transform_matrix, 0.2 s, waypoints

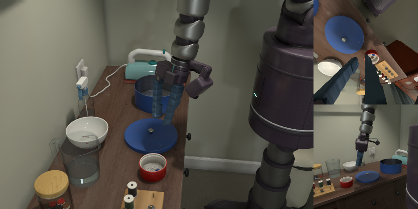R 446 185 151, 20 21 -96, -85 53 -6, 26. Camera 369 1045 778, 10 -83 -55, -99 -12 0
matrix: -0.493 -0.847 0.196 0.446 -0.823 0.528 0.211 0.185 -0.282 -0.057 -0.958 0.151; gripper: 0.026

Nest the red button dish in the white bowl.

matrix: -0.277 -0.952 0.128 0.427 -0.914 0.302 0.271 0.258 -0.297 -0.041 -0.954 0.106
